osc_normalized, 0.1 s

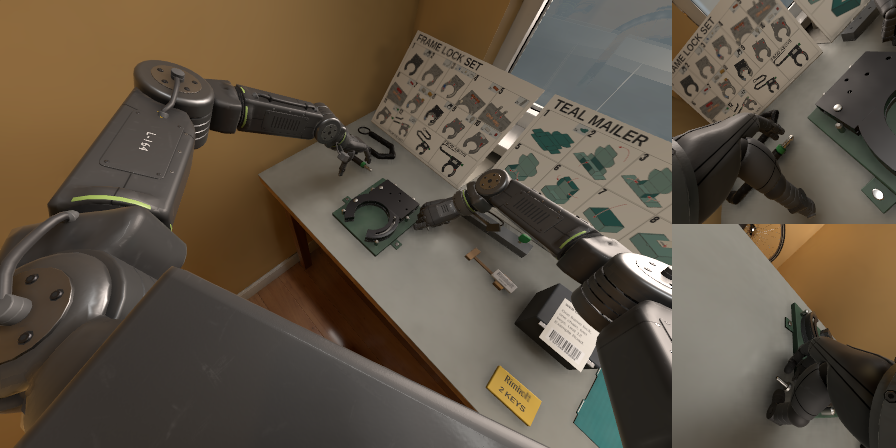R 553 -56 778, 18 15 -97, -59 81 2, 14, tips 14 21 90, 14 58 91, 5 37 62, -8 34 55, -18 33 50. L 634 196 842, 0 0 -100, -85 53 0, 81, tips 13 11 103, 20 -89 104, 6 -90 105, -9 -33 55, -18 -33 50. Base. Camera 119 29 1368, 49 22 -84, 40 -91 0

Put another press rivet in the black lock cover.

[0.002, 0.003, 0.003, 0.000, 0.000, 0.000, 0.67, 0.007, 0.005, 0.006, 0.000, -0.010, 0.005, 0.000, 0.000, 0.000, 0.000, 0.000, 0.000, 0.000, 0.000, 0.000, 0.000, 0.000, 0.000, 0.000, 0.000, 0.000, -1.00, 0.000, 0.000, 0.000, 0.000, 0.000, 0.000, 0.000, 0.000, 0.000, 0.000, 0.000, 0.000, 0.000, 0.000, 0.000, 0.000, 0.000, 0.000]
